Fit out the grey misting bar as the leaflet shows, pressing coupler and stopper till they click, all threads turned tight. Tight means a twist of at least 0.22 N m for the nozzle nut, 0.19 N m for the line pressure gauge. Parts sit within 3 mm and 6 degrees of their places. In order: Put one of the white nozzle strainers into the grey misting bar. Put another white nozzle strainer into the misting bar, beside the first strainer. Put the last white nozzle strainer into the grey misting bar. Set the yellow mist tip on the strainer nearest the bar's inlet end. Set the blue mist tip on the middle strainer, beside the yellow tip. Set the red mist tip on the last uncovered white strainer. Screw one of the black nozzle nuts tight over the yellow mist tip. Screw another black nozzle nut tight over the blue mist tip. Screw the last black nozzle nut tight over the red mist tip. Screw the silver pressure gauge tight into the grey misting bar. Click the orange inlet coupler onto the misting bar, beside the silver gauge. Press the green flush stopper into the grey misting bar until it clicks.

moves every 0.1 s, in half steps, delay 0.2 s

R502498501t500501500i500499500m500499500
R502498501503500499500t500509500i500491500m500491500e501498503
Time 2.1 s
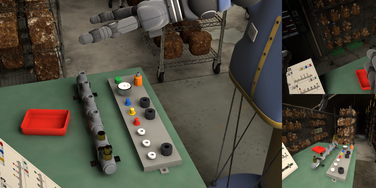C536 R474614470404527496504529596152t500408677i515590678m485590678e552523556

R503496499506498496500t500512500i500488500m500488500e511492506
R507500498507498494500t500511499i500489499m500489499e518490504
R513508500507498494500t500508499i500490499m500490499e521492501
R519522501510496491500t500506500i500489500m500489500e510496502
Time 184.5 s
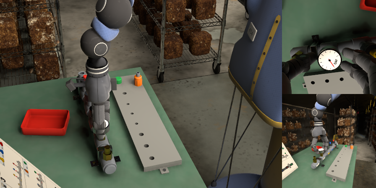C536 R473696483501600499484501599052t500462677i515536678m485537678e502550576

R503498499502394501500e541476466
R502498501502392501500
R503496499500392500500
R504496501499392502500e543478465
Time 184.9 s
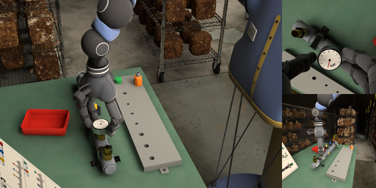C536 R473696483501600500419501558052t500462677i515536678m485537678e510544570

R503498503499400502500
R502498501500438500500
R503498499500478500500
hold
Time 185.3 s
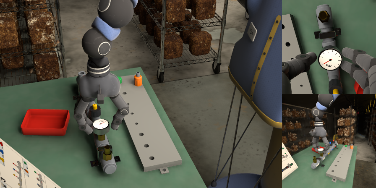C536 R474695484500600500401500488052t500462677i515536678m485537678e520538563

R503498499
R503498499500504500500t500504500i500495500m500495500
R503498499500518500500t500505500i500494500e470518517
R503498499500536500500t500505500i500494500m500494500e437534543
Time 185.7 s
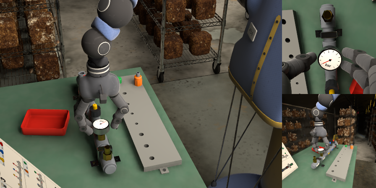C536 R473696483500600500401500484051t500463677i515536678m485536678e521538562

R501500498500566500500t500505500i500499500m500499500e403560564
R500498500501592498500t500501499i500498499m500498499
R500498500501604498500t500505498i500494498m500494498
R503496497502608501500t500511497i500490498m500491498
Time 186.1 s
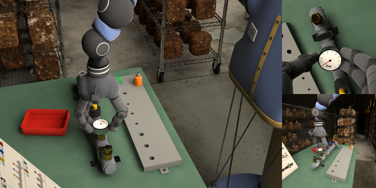C536 R473696483500600499402501520043t500467677i515532679m485533679e510544571

R504498495502608501500t500516496i500490498m500490498
R501496496500608500500i500489497
R499498497500608500500i500488497
R498498499500606500500
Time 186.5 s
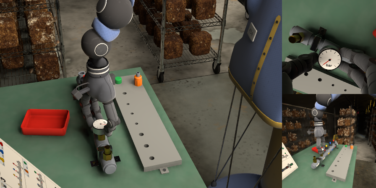C536 R473696483501600500445500584041t500468676i515531678m485530678e499553578

R500496500500604500500i500489497e467538515
R498498499500604500500
R498498499500602500500
R499496502500602500500e475536510
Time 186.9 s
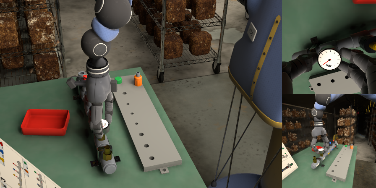C536 R473696483500600499520500598041t500467677i515531678m485530678e491561582

R499498502500602500500
R499498502500602500500
R499496502501596498500e478534507
R501496503501590498500e489518500
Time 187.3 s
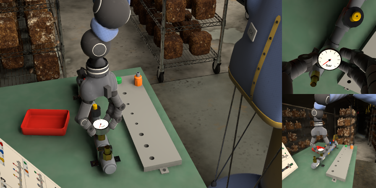C536 R473696483500600499581500558041t500467677i515531678m485530678e486569585

R501498503502588501500e492514499
R503496503502594501500
R502496505500598500500e483532506
R502498505501602498500
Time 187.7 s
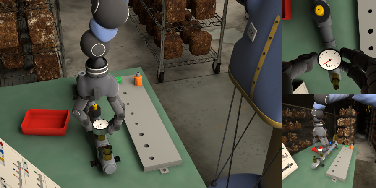C536 R473696483500600500600500494041t500468677i515531678m485530678e482573587

R505496504501602498500e482534504
R505496504500602500500m500489497
R506498502500600500500e484532503
R506496502501600498500
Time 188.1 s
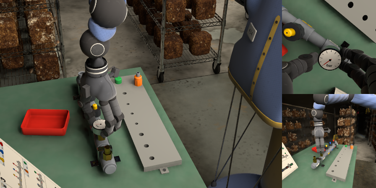C536 R472696483500600499569500428041t500468676i515532678m485531678e479580589

R506496502501602498500
R506496500501600498500e488530498
R506496500501598498500
R507496498500598500500
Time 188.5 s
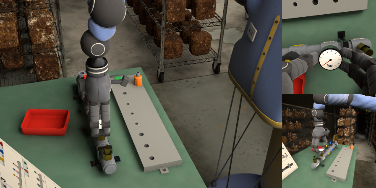C536 R473696484500600500502500400040t500469676i515532678m485531678e475587590

R505496498500596500500e491526496
R505496498501596498500e496514494
R505496498501592498500e505490493
R505496498500582500500e504490495
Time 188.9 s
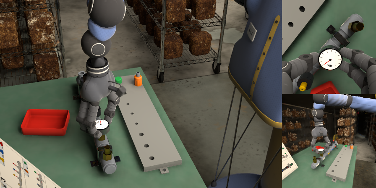C536 R473696484500600500435500424040t500469676i515532678m485531678e473593591

R503496497500552500500
R503496499500520500500
hold
hold
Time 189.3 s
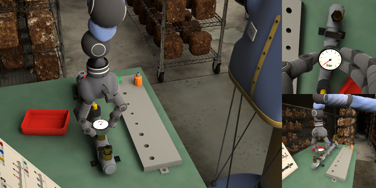C536 R473696484500600500407500463040t500468676i515532678m485531678e473592590

R503496499500504500500t500510497i500491498m500492498e492526499
R501496498500506500500t500503499i500497499m500497499e485544501
R503496499500492500500t500499500i500501500m500501500e498506499
R503496499500468500500t500498500i500502500m500502500e519448494
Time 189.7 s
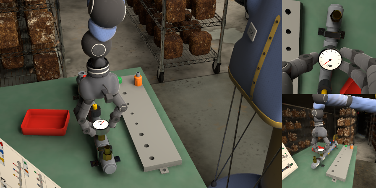C536 R473696484500600500406500465041t500468676i515532678m485531678e472596590

R504496500500440500500t500498500i500504500m500504500e529430492
R504496500500420500500t500497500i500504500m500504500
R502498501499408502500m500504500e514470497
R498500499499402502500t500498500i500501500
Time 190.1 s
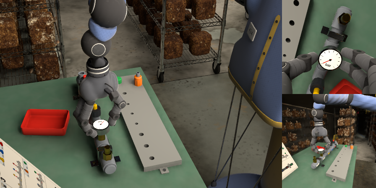C536 R474696484501600500421501438047t500465677i515535678m485534678e475587589

R500498500500400500500m500501500e515470493
R503498499500400500500t500499500
R501496498499402502500
R501498498499402502500e516472491
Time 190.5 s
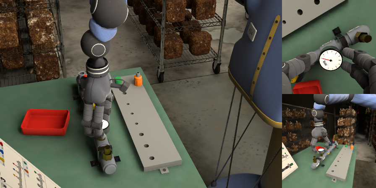C536 R473696484500600500482500402052t500463677i515537678m485537678e479580589

R501498498500402500500
R503496499502404501500e509486493
R501496498499410502500
R501498498499410502500
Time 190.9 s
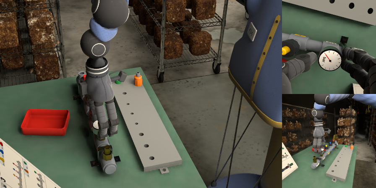C536 R473696484500600500559500419052t500463677i515537678m485537678e483573587

R501498498500404500500e520472486
R503498497502416501500
R503496497499454502500
R503498499500486500500
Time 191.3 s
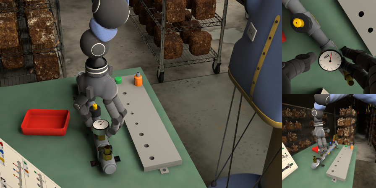C536 R472696484500600500594500466052t500462677i515537678m485537678e485569586

hold
hold
R503498499499510502500t500505500i500493500m500493500
R504498500499518502500i500490500m500490500
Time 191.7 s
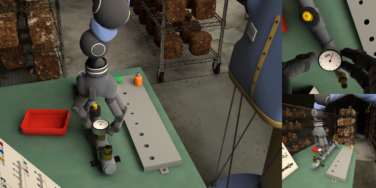C536 R472696484500600500598500478052t500462677i515537678m485537678e487567585

R504498500500532500500t500505500i500495500m500495500
R503498499500546500500t500501500i500499500m500499500
R501498498500568500500t500506499i500497499m500496499e484526503
R502498501501590498500t500511497i500492498m500491498
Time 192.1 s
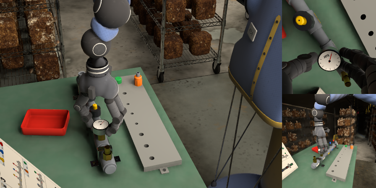C536 R473696484500600500592500461043t500466677i515531679m485532679e486568586

R503498499501600498500t500514496i500489497m500487497e479536505
R503498499500602500500i500489497
R503498499500602500500t500513496i500487496m500486496e482534504
R503498499500602500500
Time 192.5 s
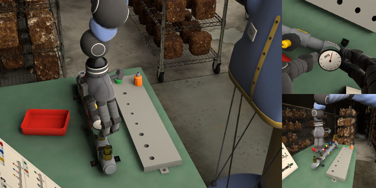C536 R473696484500600500550500413041t500468676i515531678m485532678e482574587

R503498499502596501500i500488497e492516499
R503498499500582500500e502496494
R502496501500566500500
R502496501500554500500e496510500
